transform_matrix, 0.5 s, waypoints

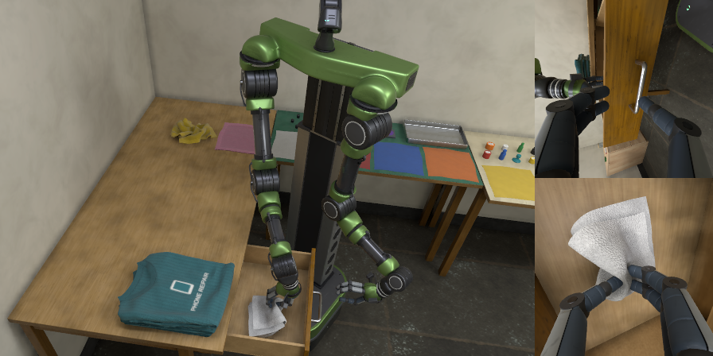R 408 153 696, 20 -33 -92, 48 -79 38, 5, tips 0 -9 142, 12 13 146, -12 14 146. L 228 337 724, 48 -81 -34, -18 29 -94, 40, tips 0 29 146, 12 -28 146, -12 -28 146. Base. Camera 1186 646 2113, -61 -45 -65, -62 78 5
right matrix: 0.857 0.477 0.195 0.408 0.515 -0.792 -0.327 0.153 -0.002 0.381 -0.925 0.696; gripper: 0.005; thumb: 0.000 -0.009 0.142; index: 0.012 0.013 0.146; middle: -0.012 0.014 0.146
left matrix: -0.857 -0.179 0.483 0.228 -0.515 0.291 -0.806 0.337 0.004 -0.940 -0.342 0.724; gripper: 0.040; thumb: 0.000 0.029 0.146; index: 0.012 -0.028 0.146; middle: -0.012 -0.028 0.146
base: 0.000 0.000 0.000

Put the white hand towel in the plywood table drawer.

right matrix: 0.859 0.499 0.117 0.389 0.513 -0.834 -0.204 0.183 -0.005 0.235 -0.972 0.659; gripper: 0.000; thumb: 0.000 0.007 0.134; index: 0.012 -0.004 0.138; middle: -0.012 -0.003 0.139
left matrix: -0.857 -0.179 0.483 0.228 -0.515 0.292 -0.806 0.336 0.003 -0.939 -0.343 0.724
